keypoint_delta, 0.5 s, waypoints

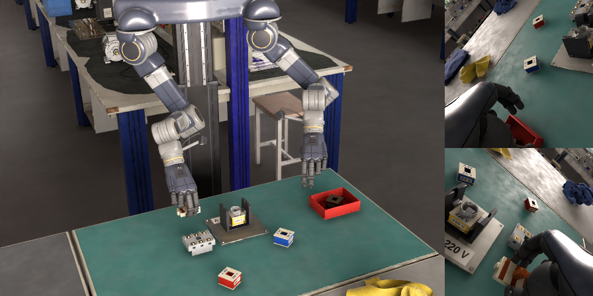R -129 910 1457, 0 100 -1, 40 -1 -92, 28, tips 15 21 124, 24 64 125, 6 64 125, -10 40 59, -21 40 54. L 227 875 1560, 1 100 0, 13 0 99, 54, tips 15 -12 124, 24 -81 125, 6 -81 125, -10 -40 66, -21 -39 60. Base. Camera 975, -2 44 90, 100 3 0

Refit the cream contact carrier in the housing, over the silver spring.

R581453499506500487493500514t503531490i497484494m500487494r500501497l500501498 L500500500501500505500500496t500500500i500500500m500500500r500500500l501500500 B500500500
